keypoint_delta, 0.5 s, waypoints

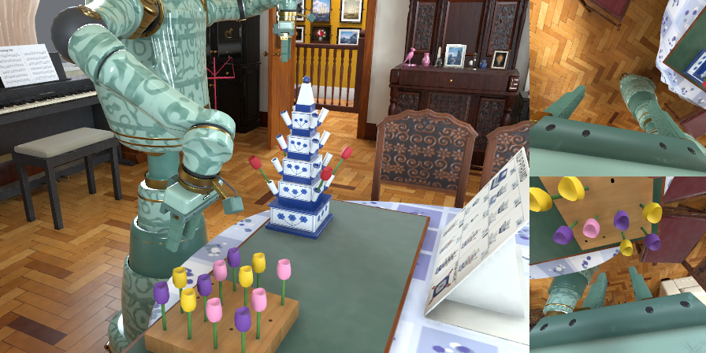R -147 379 711, -30 94 18, -44 3 -90, 39. L 76 146 1627, 0 100 0, -14 0 -99, 110. Base. Camera 568, 0 34 94, 100 -1 0

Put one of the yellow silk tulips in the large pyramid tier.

R501528478495502495496498494 L500500500 B500500500
